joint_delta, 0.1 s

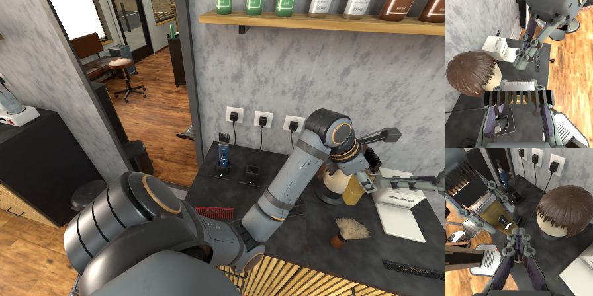R joints 65 -12 43 45 -103 116, 630 63 310, -15 74 -66, 98 3 -19, 0. L joints 28 -6 116 18 -105 -27, 583 107 319, 57 -40 -72, -61 -79 -5, 43. Torso joints 850. Camera 105 69 710, 42 60 -68, 82 -58 0

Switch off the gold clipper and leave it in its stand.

R499500502500499501501 L499501500500501501490
